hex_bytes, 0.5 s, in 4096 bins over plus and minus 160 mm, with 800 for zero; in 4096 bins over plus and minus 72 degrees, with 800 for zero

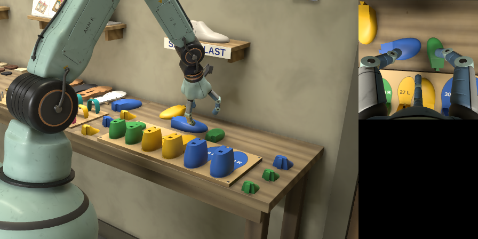R 84 469 1317, 19 90 39, 47 26 -84, 79, tips 0 -47 147, 41 24 147, -41 24 146. Base. Camera 552, 1 35 94, 100 -3 0

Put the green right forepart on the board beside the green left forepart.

98D9178BE8DE8A7BC5718800800800800800800800800800800800800
